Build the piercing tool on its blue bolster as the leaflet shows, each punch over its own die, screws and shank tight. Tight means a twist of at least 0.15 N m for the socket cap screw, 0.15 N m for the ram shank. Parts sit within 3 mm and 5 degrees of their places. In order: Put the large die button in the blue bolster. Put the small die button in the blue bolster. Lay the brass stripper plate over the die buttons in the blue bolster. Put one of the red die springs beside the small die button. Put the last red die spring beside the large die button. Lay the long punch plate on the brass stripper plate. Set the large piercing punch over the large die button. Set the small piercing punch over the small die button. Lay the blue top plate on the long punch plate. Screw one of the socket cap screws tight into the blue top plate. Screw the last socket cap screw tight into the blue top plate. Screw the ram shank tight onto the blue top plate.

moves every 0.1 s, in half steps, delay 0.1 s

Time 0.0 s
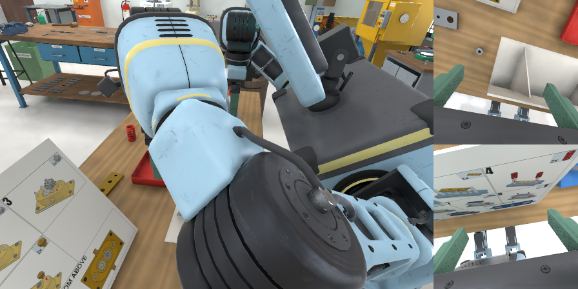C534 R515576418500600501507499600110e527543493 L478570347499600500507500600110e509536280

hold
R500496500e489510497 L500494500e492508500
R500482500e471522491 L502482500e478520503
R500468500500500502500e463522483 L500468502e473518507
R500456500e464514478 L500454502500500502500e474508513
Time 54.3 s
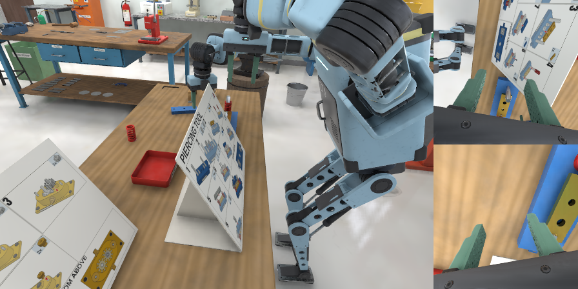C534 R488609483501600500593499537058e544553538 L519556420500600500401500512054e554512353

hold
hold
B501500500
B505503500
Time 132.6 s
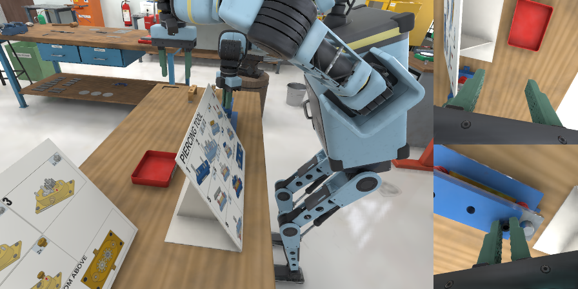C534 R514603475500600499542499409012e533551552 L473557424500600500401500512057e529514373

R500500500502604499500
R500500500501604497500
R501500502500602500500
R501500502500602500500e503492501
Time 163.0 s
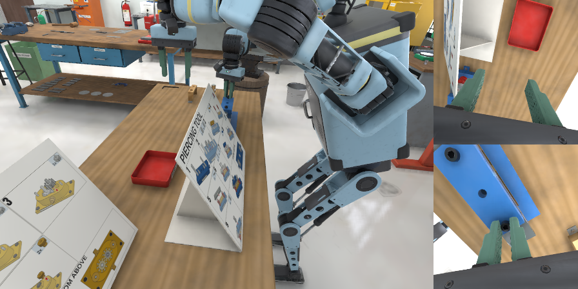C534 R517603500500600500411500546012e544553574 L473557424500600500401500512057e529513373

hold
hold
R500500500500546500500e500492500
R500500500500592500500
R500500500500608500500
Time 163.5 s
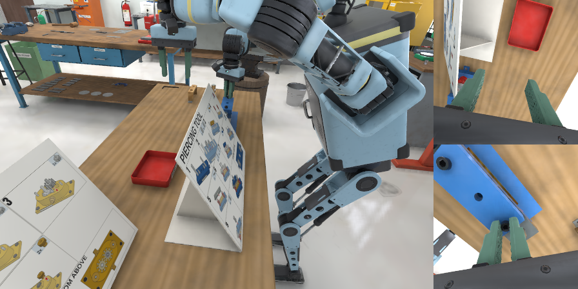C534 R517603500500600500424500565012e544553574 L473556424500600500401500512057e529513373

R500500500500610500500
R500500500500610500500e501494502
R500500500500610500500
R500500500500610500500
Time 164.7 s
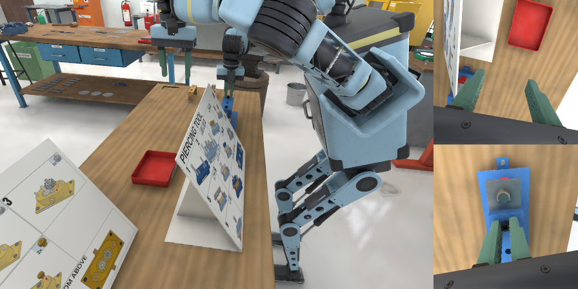C534 R517603500500600500600500493012e544551574 L473557424500600500401500512057e529514373

R501500502500610500500
R501500502500610500500e499494498
R502500501499610498500
R503500501499610498500
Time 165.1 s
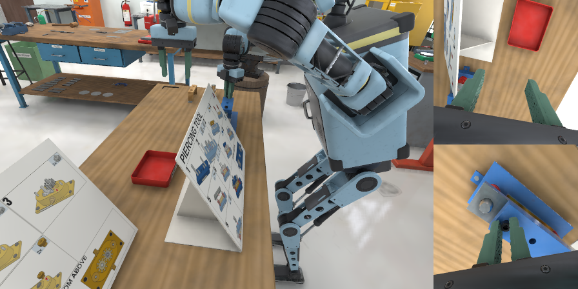C534 R517603500500600500554500416012e544551574 L473557424500600500401500512057e529514373

R503500501499610498500
R503500501500610500500e503494501
R503500501500612500500
R503500501499610498500
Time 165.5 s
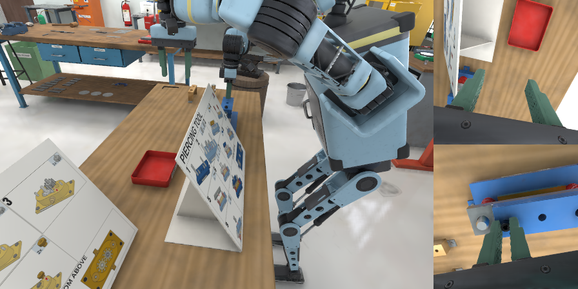C534 R517603500499600500474500404012e544550574 L473556424500600500401500512057e529513373

R502500499499610498500
R502500499499610498500e501494502
R502500499499610498500
R502500499499610498500
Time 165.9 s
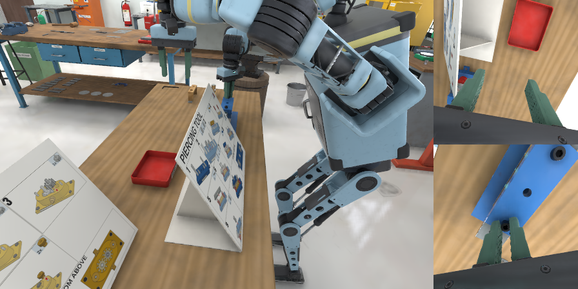C534 R517603500500600500411500455012e544550574 L473557425500600500401500512057e529513373

R502500499499602498500
R502500499499564498500
R502500499500522500500
R502500499500504500500
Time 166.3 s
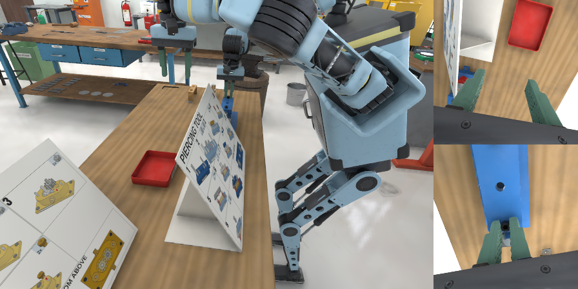C534 R517603500500600500400500502012e544550574 L473557424500600500401500512057e529513373

hold
R502500499500500500510
R502500499500500500508
R500500500
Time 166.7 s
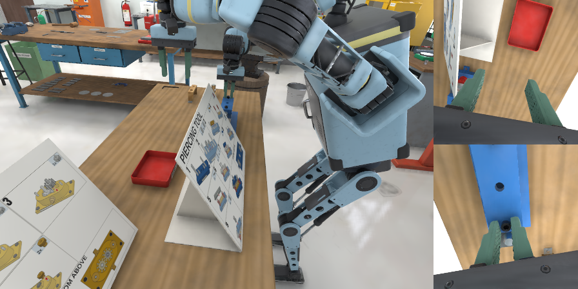C534 R517603500500600500400500503021e544550574 L473556424500600500401500512057e529513373

hold
R500500500499492498500
R500500500500452500500e500494500
R500500500500412500500
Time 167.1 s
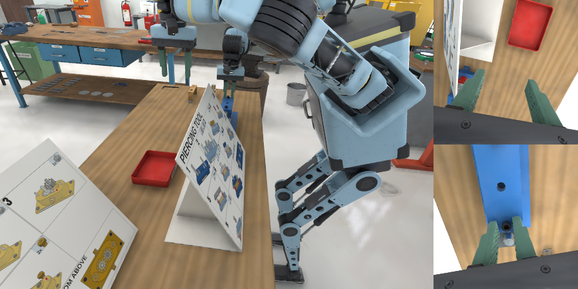C534 R517603500500600500400500496020e544550574 L473557424500600500401500512057e529513373

R500500500500394500500
R500500500500390500500
R500500500501388502500
R500500500501390502500e500498500
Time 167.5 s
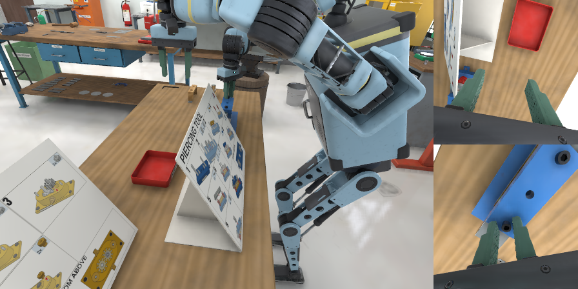C534 R517603500500600500433500425020e544550574 L473556424500600500401500512057e529513373

R500500500500392500500
R500500500500390500500
R500500500500390500500
R498500501501390502500
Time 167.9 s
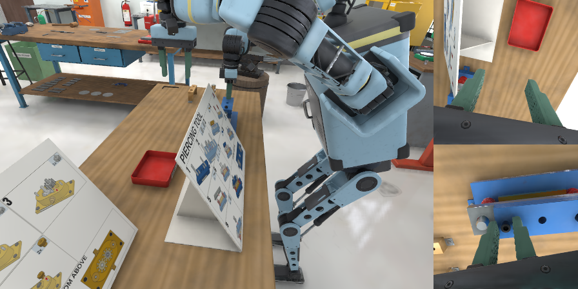C534 R517603500500600500510500401020e544551574 L473557424500600500401500512057e529513373

R498500501501390502500e500498500
R500500500500390500500
R500500500500390500500
R500500500500390500500
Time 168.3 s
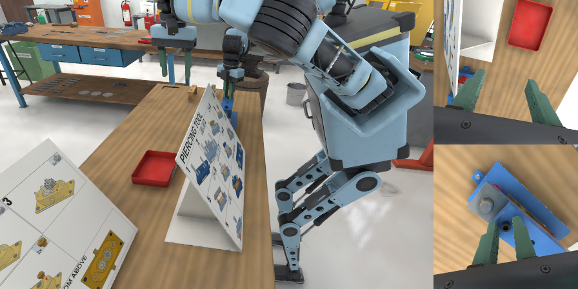C534 R517603500500600500581500441020e544551574 L473557424500600500401500512057e529513373

R500500500500392500500e500498500
R500500500500390500500
R500500500500390500500
R500500500500390500500
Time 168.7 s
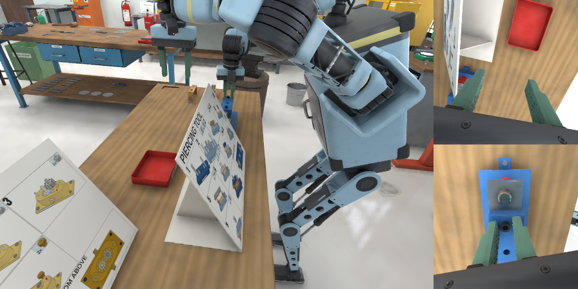C534 R517603500500600500598500519020e544551574 L473557424500600500401500512057e529513373

R500500500500390500500
R500500500500390500500e500496500
R500500500500390500500
R500500500500390500500
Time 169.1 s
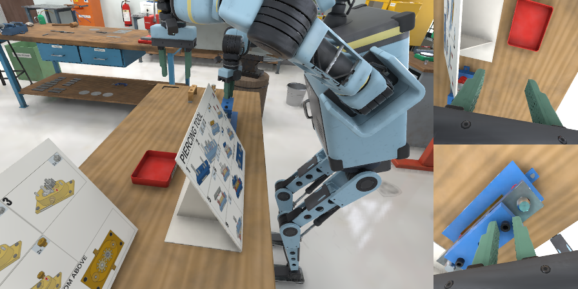C534 R517603500500600500552500586020e544552574 L473557424500600500401500512057e529513373

R500500500500390500500
R500500500501392502500
R500500500501390502500e500496500
R500500500500390500500
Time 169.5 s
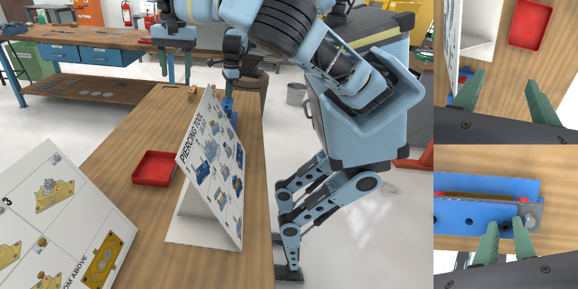C534 R517603500500600500472500596020e544553574 L473557424500600500401500512057e529513373

R500500500500390500500
R500500500500398500500
R500500500500438500500
R500500500500476500500
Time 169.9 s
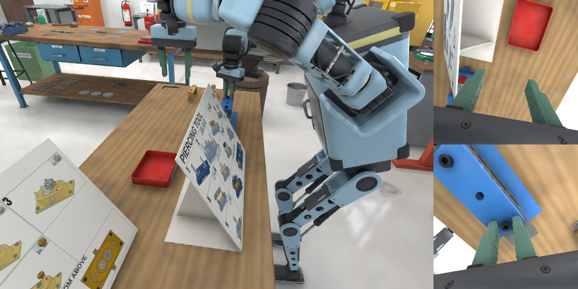C534 R517603500500600500413500550020e544553574 L473557424500600500401500512057e529513373

hold
R500500500500500500480
hold
hold
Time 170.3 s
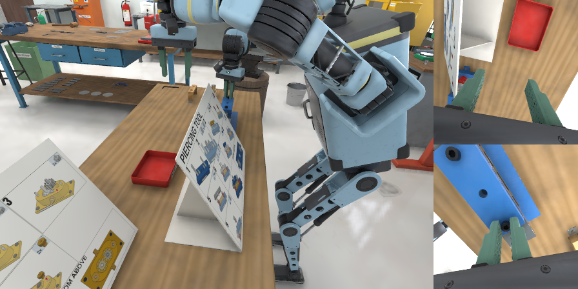C534 R517603500500600500411500545012e544553574 L473556424500600500401500512057e529513373

hold
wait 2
R500500500500548500500
R500500500500594500500e500494500
R500500500500610500500
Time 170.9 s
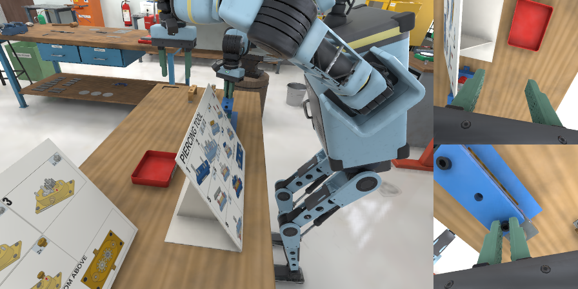C534 R517603500500600500425500566011e544553574 L473557424500600500401500512057e529513373

R500500500500610500500
R500500500500610500500
R500500500499610498500e500494500
R500500500499610498500
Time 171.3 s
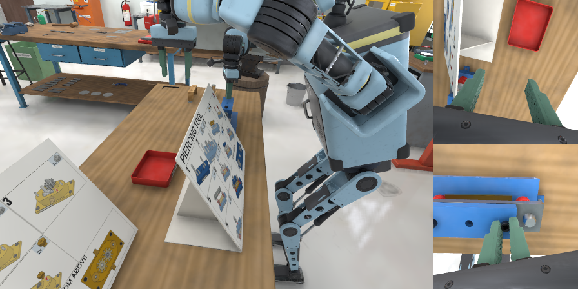C534 R517603500500600500498500600011e544553574 L473556424500600500401500512057e529513373

R500500500500610500500
R500500500500610500500
R501500502500608500500
R501500502500610500500e500494500
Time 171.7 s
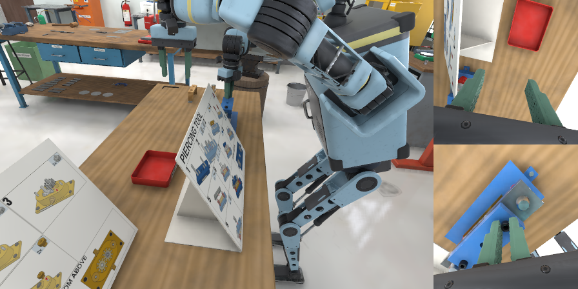C534 R517603500500600500573500569011e544552574 L473557424500600500401500512057e529513373

R501500502500610500500
R501500502500610500500
R501500502500610500500
R501500502500610500500e500494500
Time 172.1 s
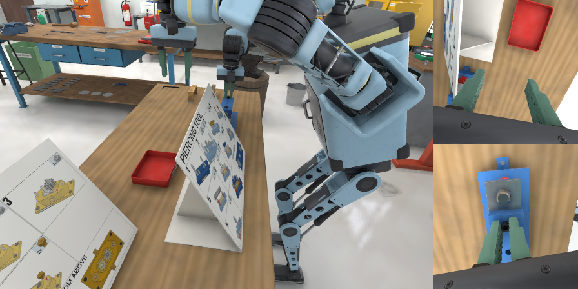C534 R517603500500600500598500483011e544552574 L473557424500600500401500512057e529513373

R501500502500610500500
R501500502499610498500
R503500501499612498500
R503500501500610500500e503494501
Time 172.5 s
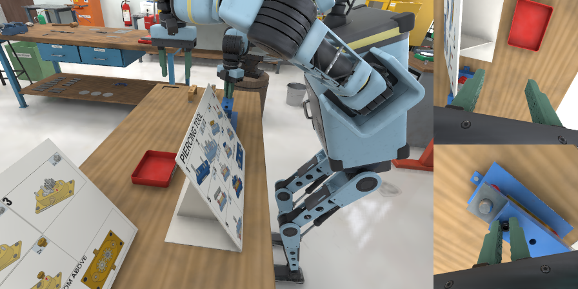C534 R517603500500600500553500415011e544552574 L473557424500600500401500512057e529514373

R503500501500608500500
R503500501500610500500
R503500501499610498500
R502500499499610498500e501494502
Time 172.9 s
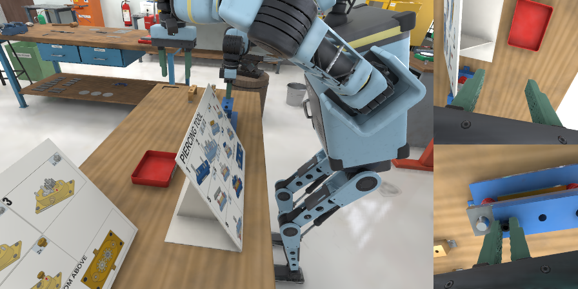C534 R517603500499600500483500401011e544551574 L473557424500600500401500512057e529513373

R502500499499610498500
R502500499499610498500
R502500499499610498500
R502500499499610498500e501494502
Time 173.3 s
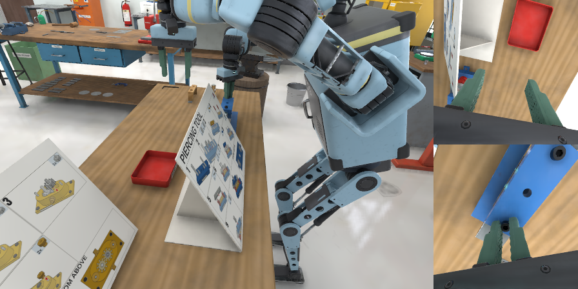C534 R517603500500600500416500446011e544550574 L473557425500600500401500512057e529513373

R502500499500602500500
R502500499500564500500
hold
hold
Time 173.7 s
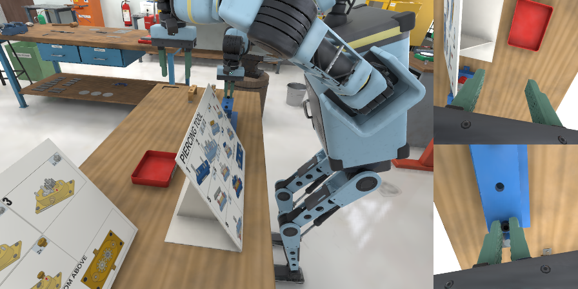C534 R517603500499600500400499503011e544550574 L473557424500600500401500512057e529513373

R502500499499500498500
hold
hold
R502500499500500500510
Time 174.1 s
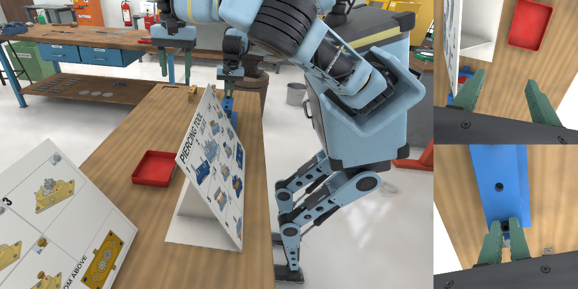C534 R517603500500600500400500503011e544550574 L473557424500600500401500512057e529513373

R502500499500500500508
hold
hold
R498500501500492500500
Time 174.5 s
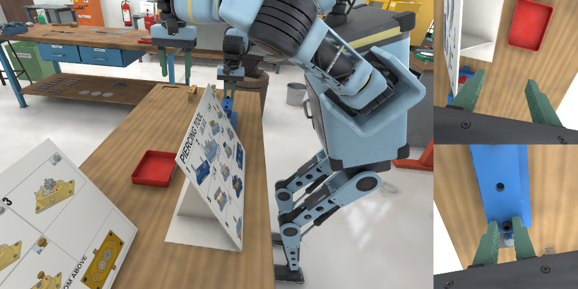C534 R517603500500600500400500503019e544550574 L473556424500600500401500512057e529513373

R498500501500454500500
R500500500500412500500
R500500500500392500500
R500500500500388500500e500498500
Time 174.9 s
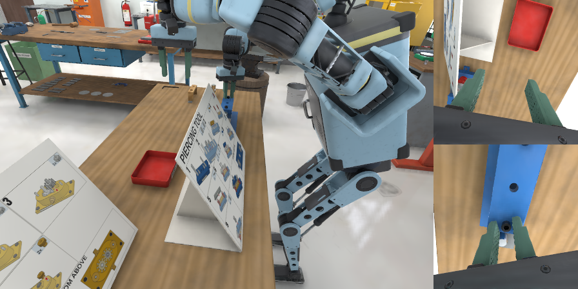C534 R517603500500600500408500460019e544550574 L473556424500600500401500512057e529513373

R500500500501390502500
R500500500501392502500
R500500500500392500500
R500500500500388500500
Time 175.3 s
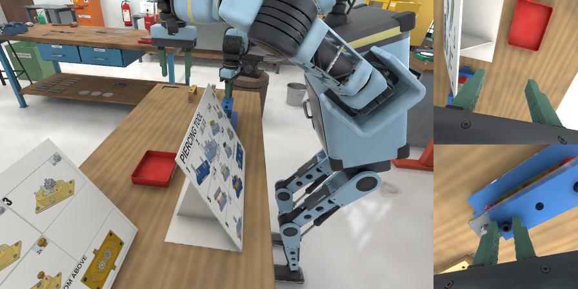C534 R517603500500600500468500405019e544551574 L473556424500600500401500512057e529513373

R500500500500388500500e500498500
R500500500501390502500
R500500500501390502500
R501500502500392500500
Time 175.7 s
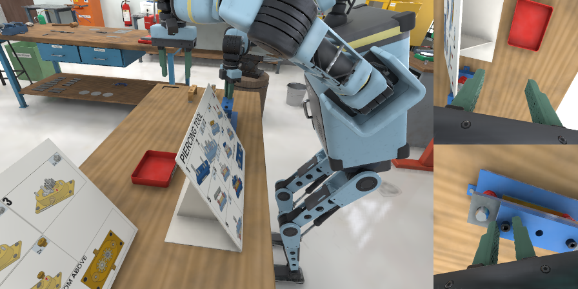C534 R517603500500600500549500413019e544551574 L473556424500600500401500512057e529513373

R500500500500390500500
R500500500500390500500e500498500
R500500500500390500500
R498500501500388500500
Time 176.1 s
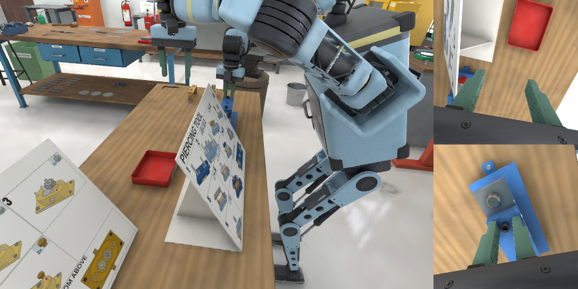C534 R517603500500600500599500488019e544552574 L473557424500600500401500512057e529513373

R500500500500390500500
R500500500500390500500
R500500500501388502500e500496500
R500500500501390502500
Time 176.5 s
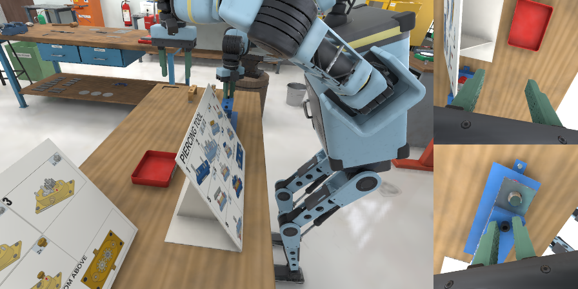C534 R517603500500600500575500566019e544552574 L473557424500600500401500512057e529513373

R500500500500392500500
R500500500500390500500
R500500500500388500500
R500500500500388500500e500496500
